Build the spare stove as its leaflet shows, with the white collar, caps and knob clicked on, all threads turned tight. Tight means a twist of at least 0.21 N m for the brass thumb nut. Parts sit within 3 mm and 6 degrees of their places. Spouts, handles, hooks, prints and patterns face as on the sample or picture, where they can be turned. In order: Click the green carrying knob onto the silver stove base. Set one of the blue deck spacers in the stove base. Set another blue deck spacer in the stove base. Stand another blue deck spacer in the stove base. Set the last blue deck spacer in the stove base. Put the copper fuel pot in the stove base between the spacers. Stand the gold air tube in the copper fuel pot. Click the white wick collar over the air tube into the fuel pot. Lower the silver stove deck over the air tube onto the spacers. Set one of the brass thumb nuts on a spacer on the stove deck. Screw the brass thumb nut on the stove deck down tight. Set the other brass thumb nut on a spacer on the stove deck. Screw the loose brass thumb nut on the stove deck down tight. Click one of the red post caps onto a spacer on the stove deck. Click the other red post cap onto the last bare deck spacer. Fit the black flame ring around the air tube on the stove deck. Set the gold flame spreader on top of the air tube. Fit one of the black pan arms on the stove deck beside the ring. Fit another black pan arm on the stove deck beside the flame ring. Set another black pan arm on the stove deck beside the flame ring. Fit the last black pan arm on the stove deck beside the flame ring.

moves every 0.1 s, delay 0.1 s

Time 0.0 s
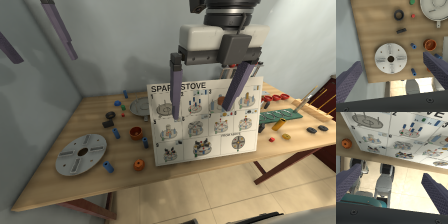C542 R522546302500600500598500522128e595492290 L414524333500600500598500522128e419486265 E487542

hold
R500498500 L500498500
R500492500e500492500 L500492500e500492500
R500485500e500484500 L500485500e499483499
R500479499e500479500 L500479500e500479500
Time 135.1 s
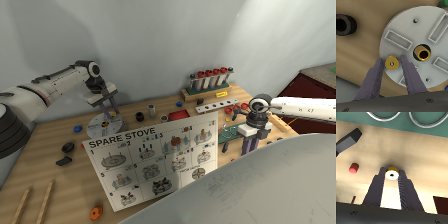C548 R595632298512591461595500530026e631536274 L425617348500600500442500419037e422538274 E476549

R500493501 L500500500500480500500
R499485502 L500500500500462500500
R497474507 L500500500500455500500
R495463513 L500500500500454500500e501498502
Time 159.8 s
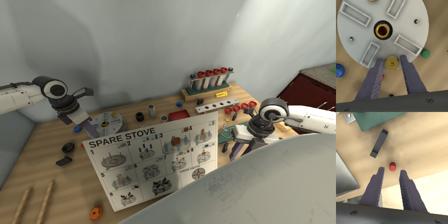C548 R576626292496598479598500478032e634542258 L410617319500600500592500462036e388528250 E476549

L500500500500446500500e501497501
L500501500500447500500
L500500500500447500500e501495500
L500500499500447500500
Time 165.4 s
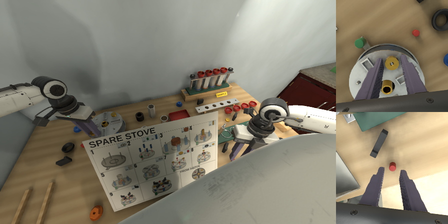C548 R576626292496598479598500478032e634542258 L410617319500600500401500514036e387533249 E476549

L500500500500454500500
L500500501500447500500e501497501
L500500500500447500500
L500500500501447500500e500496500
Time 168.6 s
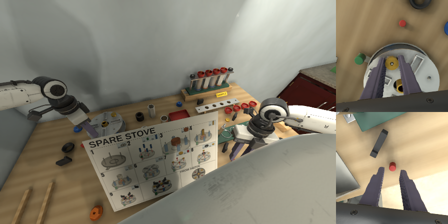C548 R576626292496598479598500478032e634542258 L410617319500600500421500562026e390523251 E476549

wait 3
L500500500500523500500
L500500500500546500500e499502499
L500500500500553500500
L500500500500553501500
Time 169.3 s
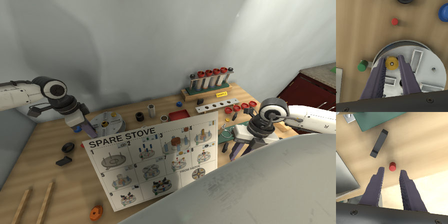C548 R576625292496598479598500478032e634542258 L410617319500600500456500590026e389524251 E476549

L500500500500553501500e499502499
L500500500500553500500
L500500500500554500500
L500500500500554500500e499503499
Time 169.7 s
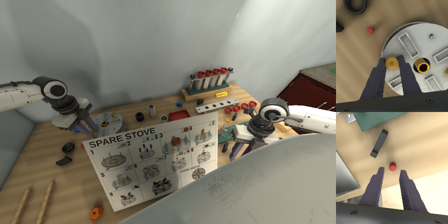C548 R576626292496598479598500478032e634542258 L410617319500600500535500594026e388527251 E476549

L500500500500553500500
L500500501500553501500
L500500501500554501500e500502500
L500500501500554500500
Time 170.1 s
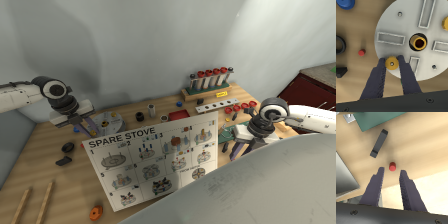C548 R576625292496598479598500478032e634542258 L410617319500600500592500539026e388528250 E476549

L500500501500554501500
L500500501500553501500e500502500
L500500501500553501500
L500500501500554501500e500499499
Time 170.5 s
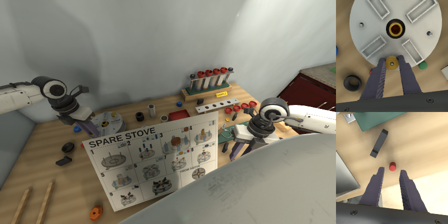C548 R576625292496598479598500478032e634542258 L410617319500600500591500460026e388529250 E476549

L500500501500554501500
L500500501501554501500
L500500501501553500500e499501499
L500500501500553500500
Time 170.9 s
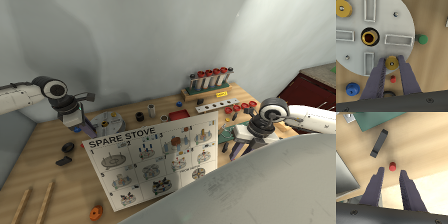C548 R576625292496598479598500478032e634542258 L410617319500600500532500405026e388530250 E476549

L500500500500554500500
L500500500501554500500e499501500
L500500500500553500500
L500500500500553500500
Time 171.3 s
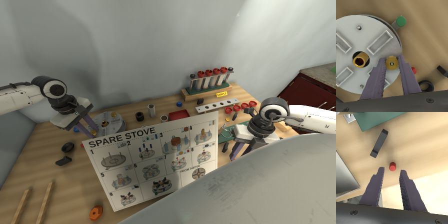C548 R576625292496598479598500478032e634542258 L410617319500600500453500412026e388531250 E476549

L500500500500554500500e499501498
L500500500500554500500
L500500500500553500500
L500500500500550500510e500500500
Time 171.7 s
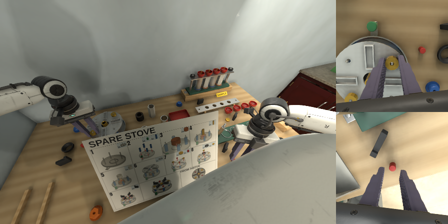C548 R576625292496598479598500478032e634542258 L410617319500600500404500474026e387532249 E476549

L500500500500533500500
L500500500500514500500
hold
hold
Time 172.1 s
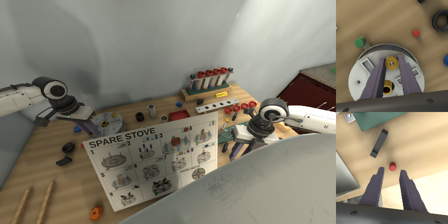C548 R576626292496598479598500478032e634542258 L410617319500600500401500515035e387532250 E476549

L500500500500500500500
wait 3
L500500500500478500500
L500500500500455500500
L500500500500448500500e500498499
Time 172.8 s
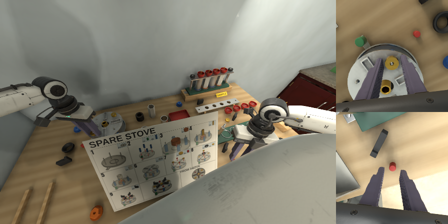C548 R576626292496598479598500478032e634542258 L410617319500600500400500491036e387532250 E476549

L500500500500447500500
L500500500500447500500e500496499
L500500500500447500500
L500500500500447500500
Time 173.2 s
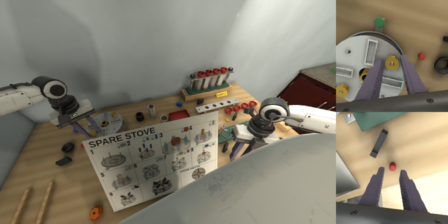C548 R576625292496598479598500478032e634542258 L410617319500600500437500422036e387531250 E476549

L500500500500448500500e500497499
L500500500500448500500
L500500500500447500500
L500500500500447500500e500497499
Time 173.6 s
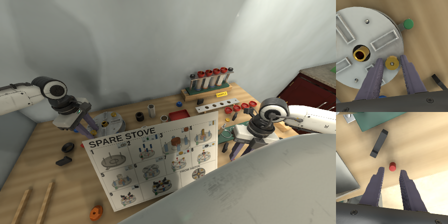C548 R576625292496598479598500478032e634542258 L410617319500600500513500401036e388530250 E476549

L500500500500447500500
L500500500500448500500e501497501
L500500500500448500500
L500500500500447499500e501496501
